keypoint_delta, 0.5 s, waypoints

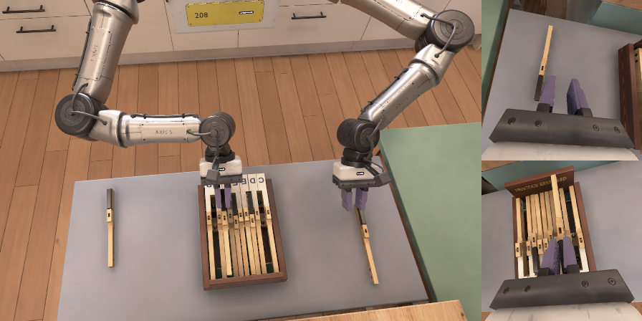R -19 756 290, 7 69 -72, -99 0 -10, 10. L 303 776 293, 5 68 -74, -100 0 -7, 23. Camera 871, 3 88 47, 100 -3 0

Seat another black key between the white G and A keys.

R501505500491500498510500500 L546519498498500500498500499
